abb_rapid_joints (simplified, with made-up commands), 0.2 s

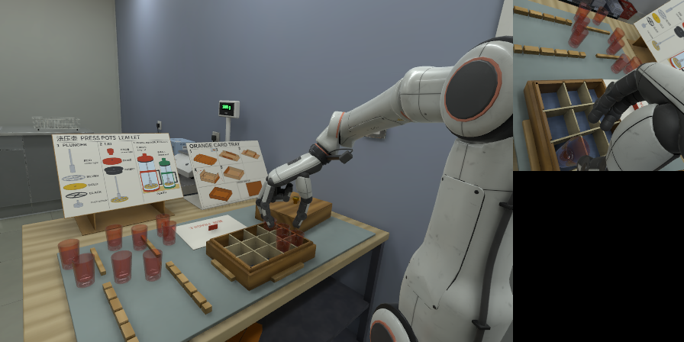R joints 37 -11 116 14 86 -117, 444 -120 986, 0 0 -100, 72 69 0, 49, tips 21 31 177, 34 101 178, 9 102 178, -14 57 92, -31 56 84. Torso joints 370. Base. Camera 4 405 1278, 71 -66 -23, -67 -74 6
MoveAbsJ [37.1,-10.9,116.0,13.7,86.0,-117.1], v10, fine, tool0;
g_MoveTo 49.1;
Set_thumb [21.0,31.0,176.9];
Set_index [33.7,101.3,178.1];
Set_middle [8.6,101.5,178.1];
Set_ring [-13.9,57.4,92.1];
Set_little [-30.6,56.0,83.8];
Set_torso [370.2];
Set_base [0.0,0.0,0.0];

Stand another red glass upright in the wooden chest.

MoveAbsJ [33.2,-9.4,110.3,12.3,87.4,-111.7], v300, fine, tool0;
g_MoveTo 49.5;
Set_thumb [21.2,30.6,176.9];
Set_index [33.7,101.4,178.0];
Set_middle [8.6,102.1,178.1];
Set_ring [-13.9,57.6,94.1];
Set_little [-30.3,55.9,83.9];
Set_base [0.0,-0.2,0.0];
